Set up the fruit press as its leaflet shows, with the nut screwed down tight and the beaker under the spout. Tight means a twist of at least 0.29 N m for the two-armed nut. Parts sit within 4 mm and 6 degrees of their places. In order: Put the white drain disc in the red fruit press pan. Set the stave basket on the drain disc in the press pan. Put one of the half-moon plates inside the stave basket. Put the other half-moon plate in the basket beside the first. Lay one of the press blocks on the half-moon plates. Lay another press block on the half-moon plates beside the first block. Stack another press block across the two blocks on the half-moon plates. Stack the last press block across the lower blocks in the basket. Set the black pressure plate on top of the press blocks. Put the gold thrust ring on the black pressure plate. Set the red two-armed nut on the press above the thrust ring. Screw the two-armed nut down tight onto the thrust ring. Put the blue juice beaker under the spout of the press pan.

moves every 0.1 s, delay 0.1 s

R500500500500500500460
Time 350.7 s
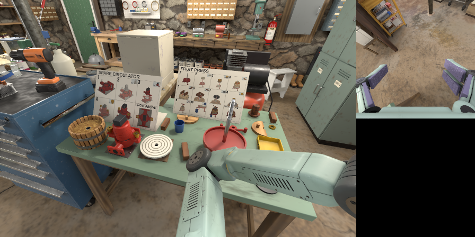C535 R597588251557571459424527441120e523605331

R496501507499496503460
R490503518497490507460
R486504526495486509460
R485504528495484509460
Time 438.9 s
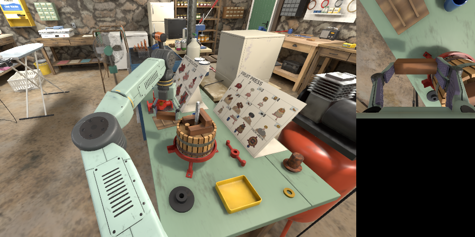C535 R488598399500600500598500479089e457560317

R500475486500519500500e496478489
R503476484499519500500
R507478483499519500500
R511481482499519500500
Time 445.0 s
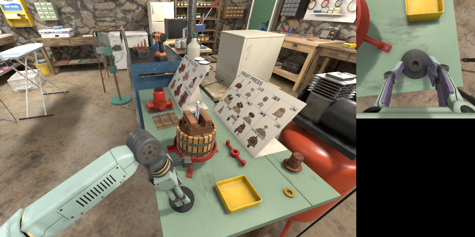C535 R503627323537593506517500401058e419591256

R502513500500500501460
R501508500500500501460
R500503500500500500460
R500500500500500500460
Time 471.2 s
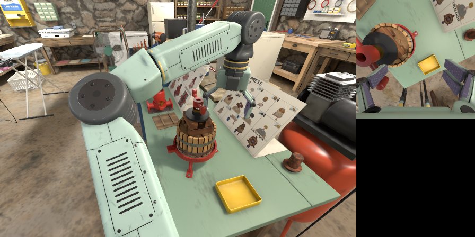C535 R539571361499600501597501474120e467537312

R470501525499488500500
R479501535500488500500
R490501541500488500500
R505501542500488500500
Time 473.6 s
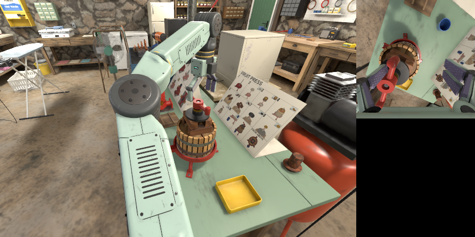C535 R525572394500600498569501573120e482541321

R532501497501488501500
R524500483501488500500
R514500474501488500500
R500500469500488500500
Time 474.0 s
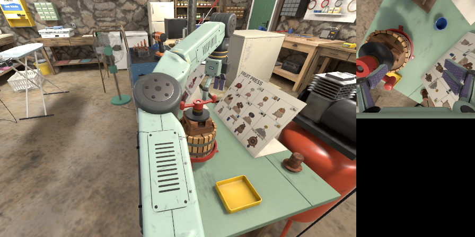C535 R537573394499600499555501584120e490540323

R488500468500488500500
R474500473500488499500
R465500482499488499500
R459500495499488500500
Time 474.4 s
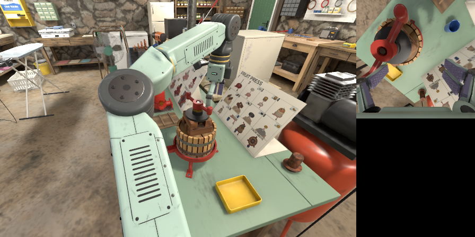C535 R533573382499600501539500592120e476537316

R458500507499488500500
R463501520499488500500
R473501527499489500500
R487501520500493501500
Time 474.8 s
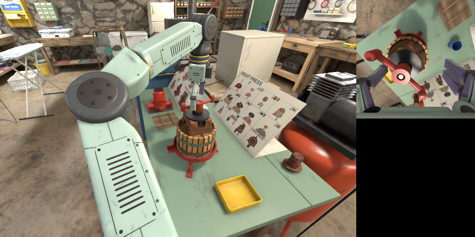C535 R516573384500600500522500598120e468537312

hold
hold
hold
R505499489500501500500
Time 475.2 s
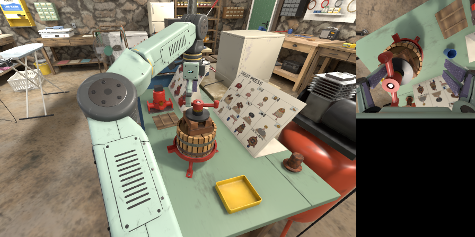C535 R513573389500600500516501599120e470537314

R510499476500501500480
R513498470e482504491
R514497472500500500460e485507495
R511496479500500499460e491503496
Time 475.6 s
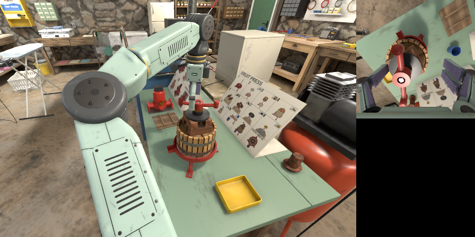C535 R516573381499600500517500599114e466537311

R507494486500500499460
R502493493499500500460
R501493498499500500462
R500495500
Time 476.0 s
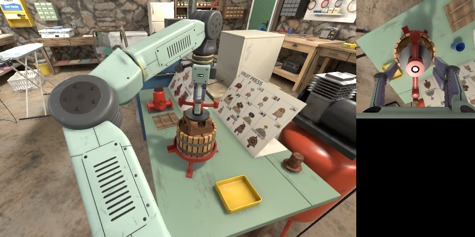C535 R520570374500600501517499599079e463537309

R500496500
hold
hold
hold
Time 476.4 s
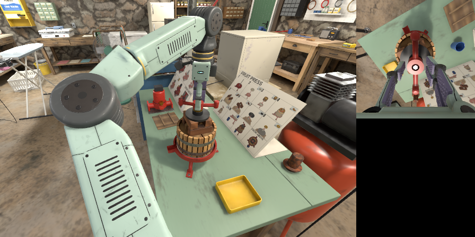C535 R520569374500600500517500599050e464536309

R500500500500500500460
R500500500500500500460
R500500500500500500460
R500500500500500500460
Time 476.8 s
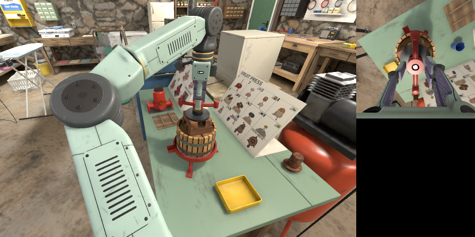C535 R520569374500600500517500599043e464536309

R500500500500500500461
hold
hold
hold
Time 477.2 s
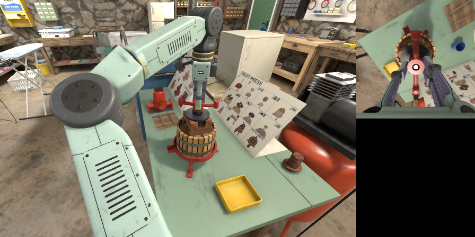C535 R520569374500600500517500599036e464536309

R500500501500512500500
R500500501500534500500
R500500501500550500500
R500500501500556500500
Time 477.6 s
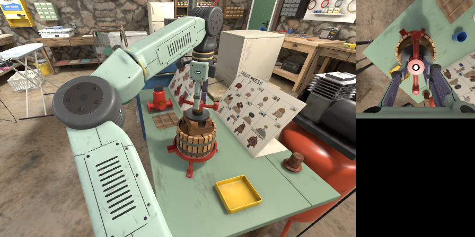C535 R520569374500600500546500589036e464537310

R501500501500556500500
R501500501500556500500
R501500501500544500500
R501500501500523500500
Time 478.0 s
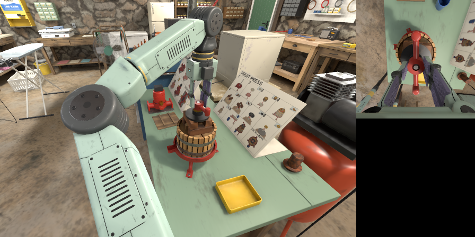C535 R519569374500600500595500530036e463543313

hold
hold
R501500500500522499500
R501500500500539499500
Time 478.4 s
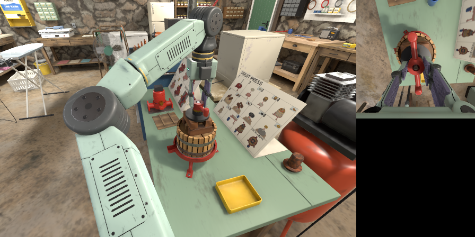C535 R519569375500600500598500518036e463544314

R501500499500533500500e500503502
hold
hold
hold
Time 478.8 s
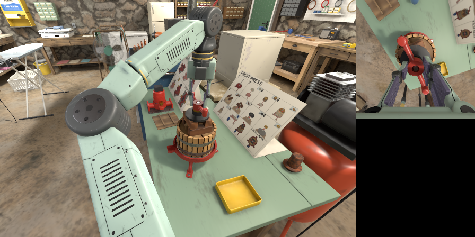C535 R520569375500600501599500485035e463545314

R500500497499503500516
hold
hold
hold
hold
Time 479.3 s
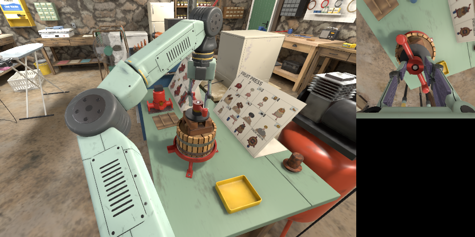C535 R520569374500600500599500483046e463545314

hold
R501491501
R503475503500501500500
R513469510502503499500
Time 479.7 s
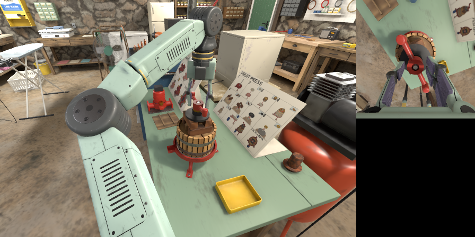C535 R520568375500600500598500482051e464545314

R527477523506506496500
R536494534508508494525
R536508539508508494500
R529520542509508494500
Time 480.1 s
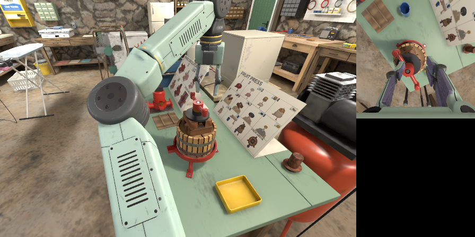C535 R529559383505600506597496475051e475541318

R518530543510509494500
R506538541510509495500
R497542539511509495500
R492544536511508495500
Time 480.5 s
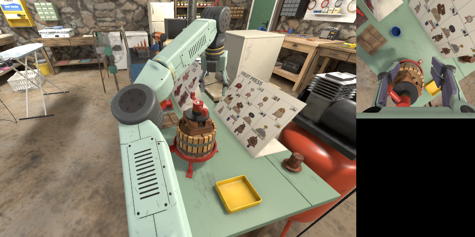C535 R537569400514598516592493463076e480548324

R489544534511508495500
R488545534511508495500
R487545534511509495500
R488546534511509495500
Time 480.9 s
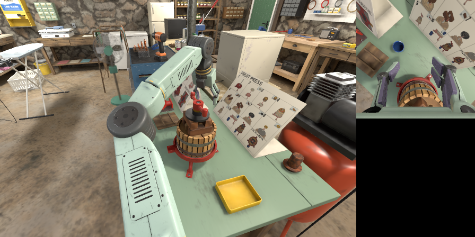C535 R533587414523593528587493451076e473561326

R488545534511508496500
R488543532511507496500
R489537528510506497500
R491530522508505498500
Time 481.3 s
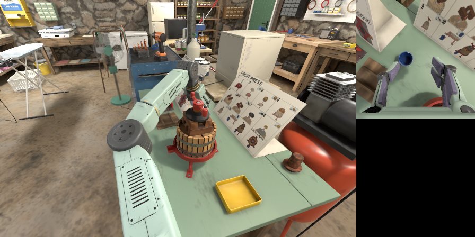C535 R529605428532587537580496440076e470574326

R494523517507504498500
R496516512
hold
R500501501501500500500
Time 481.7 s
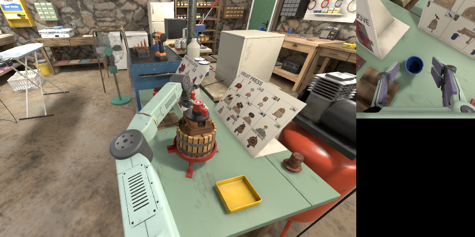C535 R526616436537582543576500435076e470582327

hold
hold
R502515502
R504528504
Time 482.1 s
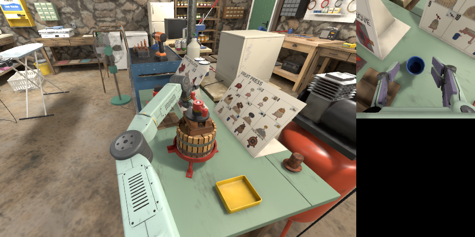C535 R526616436537582544576500435076e469582327

R504532505
R503524504501500500490
R502517503
R501512502500500500460
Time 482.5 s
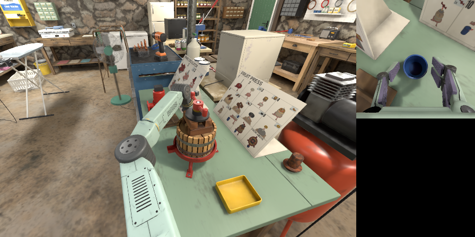C535 R527627438537582544576500435076e471588327

R500509501500500500460
R500504500500500500460
R500501500500500500460
R500501500500500500490
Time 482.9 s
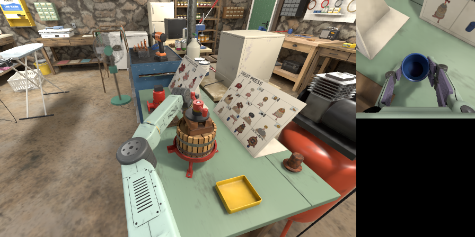C535 R527631438537582544576500435054e471590327

R500501500500500500490
R500501500500500500490
hold
hold
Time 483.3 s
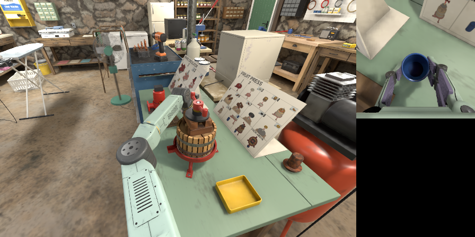C535 R527631438537582544576500435053e471590327

hold
R494489494
R486479486
R473479476
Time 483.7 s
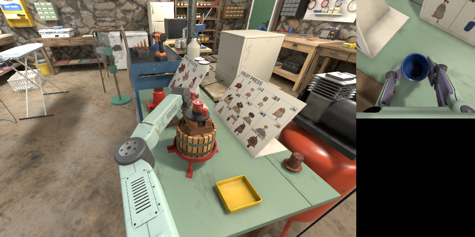C535 R526628436537582544576501435053e470589326

R465489467
R461497463499501500500
R461500462499502499500
R459500463
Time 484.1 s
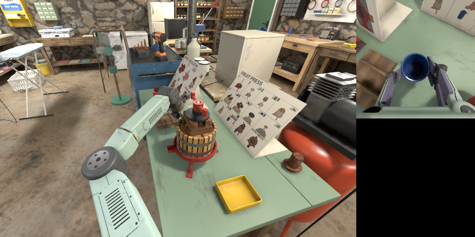C535 R512624423537582545576501435053e454589317

R459499465499502500500
R458498466e471509466
R455498467e473509465
R454497470
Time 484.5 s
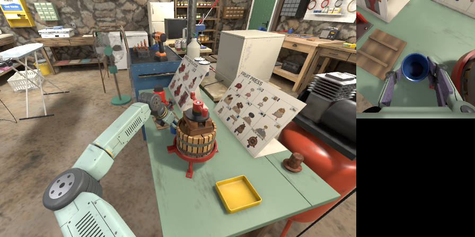C535 R495624408538582544575501434053e439592302

R453496472499502500500
R454495471
R456495470
R466498463500501500500
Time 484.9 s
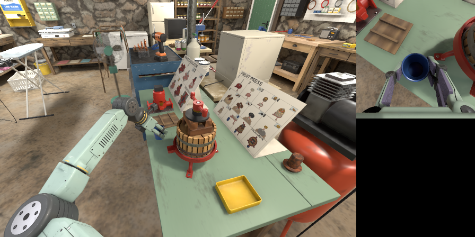C535 R475622396538582543574501433053e429595287

R478501455
R496505451
R510508451499501499500
R518509457499502499500
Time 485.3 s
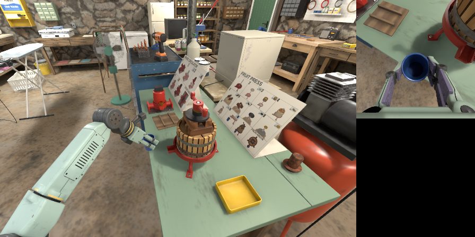C535 R469623378538582543574501432053e423598270

R518508464
R515506472
R512505478499501500500
R507502488
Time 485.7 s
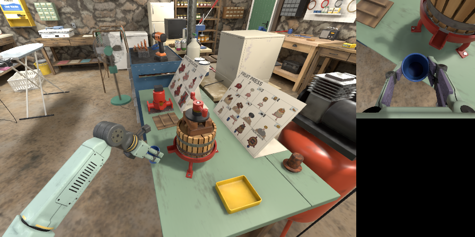C535 R475626364540582542573500431053e421603258

R502500496
R500500500
hold
R502501501
R510505503501501500500
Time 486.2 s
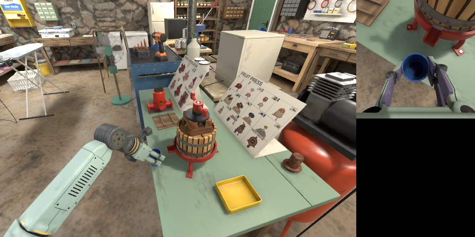C535 R477627362540582541572500431053e421603256

R518509506
R521508507
R519504506
R517501504
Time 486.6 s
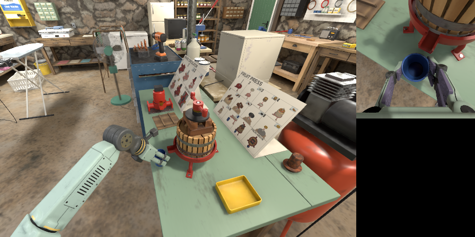C535 R483630364540582542571501430053e422604259

R515501504
R510503503
R504504501
hold
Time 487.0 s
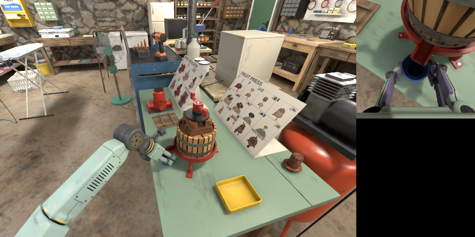C535 R489630366540582542572501430053e422604263

hold
R500502500500501500519
hold
R500502500500500500500
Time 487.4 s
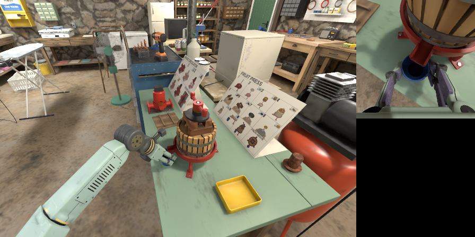C535 R489631366540581542571501430053e422605263

hold
hold
hold
R495495495
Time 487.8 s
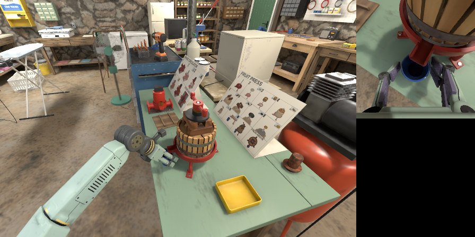C535 R489631365540581542571501430073e422605263

R487488486
R479479480
R475474478
R473469479500500500540
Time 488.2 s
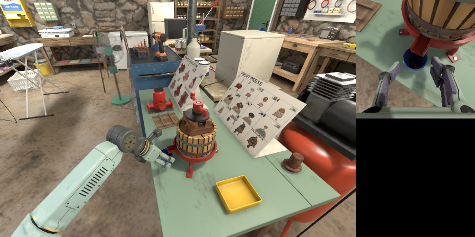C535 R484627361540581542571501430073e421603257

R471464479500500500540
R470460480499500500540
R469459480499501500540
R476468484500501500535
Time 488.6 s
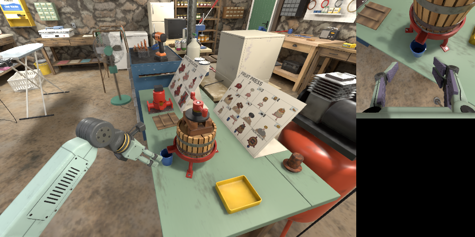C535 R472612352540581542572501430086e419597247

R487484492
hold
R500500501
hold
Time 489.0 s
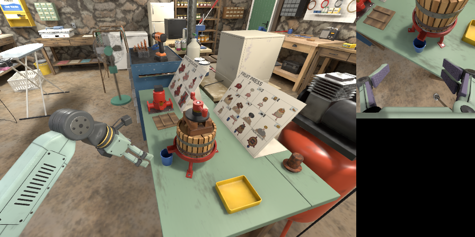C535 R466604348540581542571501430120e418594244

hold
hold
hold
hold
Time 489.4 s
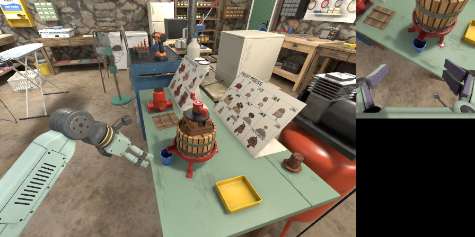C535 R466604348540581542571501430120e418593244

hold
hold
hold
hold
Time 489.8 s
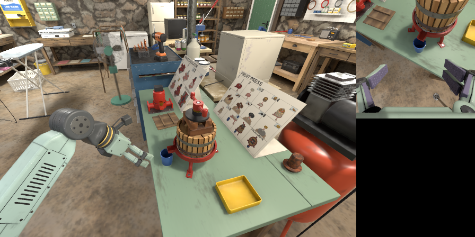C535 R466604348540581542571501430120e418593244

hold
hold
hold
hold
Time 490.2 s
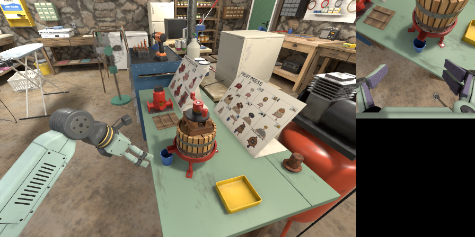C535 R466604348540581542571501430120e418593244

done
